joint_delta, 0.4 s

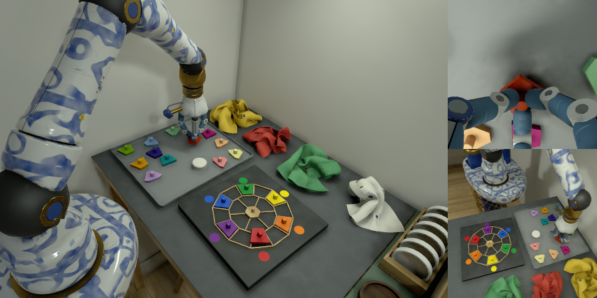R joints -10 41 -2 90 1 48 -38, 573 80 35, 1 0 -100, 70 71 1, 7, tips 0 -12 146, 10 6 146, -10 6 146. Torso joints 483. Base. Camera -47 -406 611, 67 40 -62, 55 -83 6

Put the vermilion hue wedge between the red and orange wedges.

R497434436550544522603493t500508496i490493494m509495494 B500500500
